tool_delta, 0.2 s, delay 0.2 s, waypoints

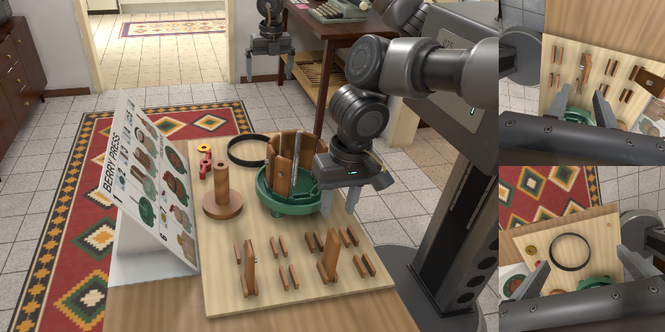R 63 439 1043, 0 100 0, 98 0 19, 110. L 173 484 515, 0 100 1, -98 0 -19, 38. Base. Camera 672, 1 60 80, 100 -1 0

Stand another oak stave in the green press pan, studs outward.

R500499500 L520506527500500500500 B500500500
